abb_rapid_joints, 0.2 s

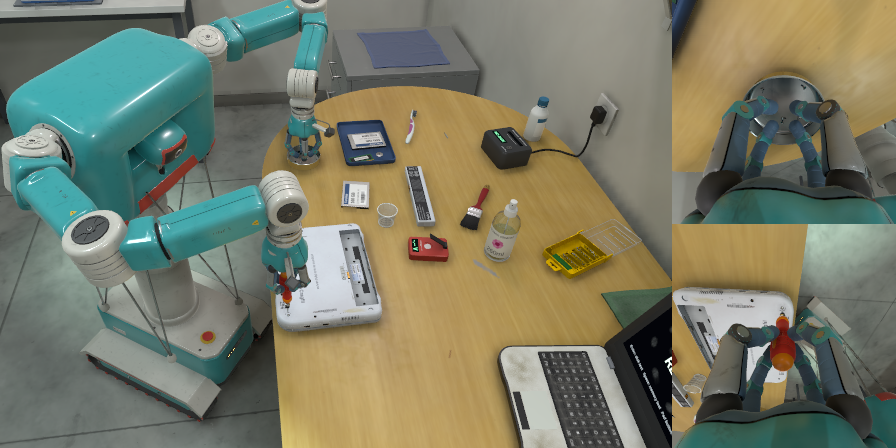R joints 91 46 -63 72 92 -101 -127, 568 -206 886, -3 1 -100, -99 12 3, 17, tips 0 -16 122, 14 0 122, 0 14 122, -16 0 122. L joints 75 83 -74 138 -93 78 17, 333 292 775, 0 0 -100, 58 -82 0, 22, tips 0 17 123, 18 0 123, 0 -18 123, -18 0 123. Torso joints 289. Base. Camera 921 -764 1674, -30 65 -69, 90 44 3
T_ROB_R: MoveAbsJ [91.3,45.9,-62.9,72.5,92.5,-100.9,-126.9], vmax, fine, tool0;
T_ROB_R: g_MoveTo 17.0;
T_ROB_R: Set_thumb [0.0,-16.1,121.7];
T_ROB_R: Set_index [14.1,0.0,122.2];
T_ROB_R: Set_middle [0.0,14.4,122.1];
T_ROB_R: Set_ring [-16.5,0.0,122.2];
T_ROB_L: MoveAbsJ [74.8,83.5,-73.8,137.9,-92.5,77.8,16.7], vmax, fine, tool0;
T_ROB_L: g_MoveTo 21.9;
T_ROB_L: Set_thumb [0.0,17.5,122.8];
T_ROB_L: Set_index [17.8,0.0,123.0];
T_ROB_L: Set_middle [0.0,-17.9,123.4];
T_ROB_L: Set_ring [-17.6,0.0,123.4];
Set_torso [289.4];
Set_base [0.0,0.0,0.0];

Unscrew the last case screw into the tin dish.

T_ROB_R: MoveAbsJ [90.9,46.1,-62.8,73.0,92.5,-100.4,-97.2], vmax, fine, tool0;
T_ROB_R: g_MoveTo 1.9;
T_ROB_R: Set_thumb [0.0,10.9,102.7];
T_ROB_R: Set_index [-20.9,8.0,93.1];
T_ROB_R: Set_middle [5.0,-24.6,85.1];
T_ROB_R: Set_ring [18.5,8.0,94.2];
T_ROB_L: MoveAbsJ [74.5,83.3,-74.0,137.8,-92.9,77.7,16.7], vmax, fine, tool0;
T_ROB_L: g_MoveTo 21.8;
T_ROB_L: Set_thumb [0.0,17.0,122.8];
T_ROB_L: Set_index [17.9,0.0,123.0];
T_ROB_L: Set_middle [0.0,-18.0,123.4];
T_ROB_L: Set_ring [-17.7,0.0,123.3];
Set_torso [290.8];
